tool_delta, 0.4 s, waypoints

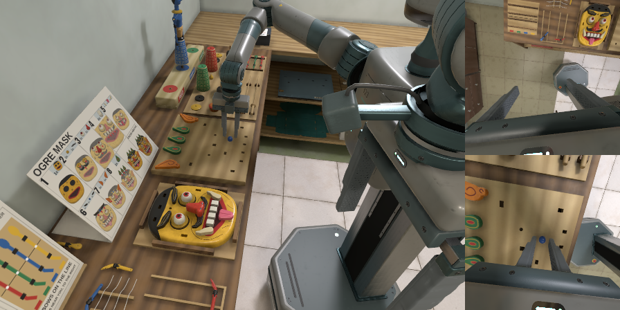R 7 762 941, 0 100 0, 99 0 -15, 32. L 168 327 189, 0 100 0, -11 0 99, 128. Base. Camera 795, 1 68 73, 100 -2 0

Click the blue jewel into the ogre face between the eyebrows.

R498500504500500500500 L500500500500500500500 B500500500
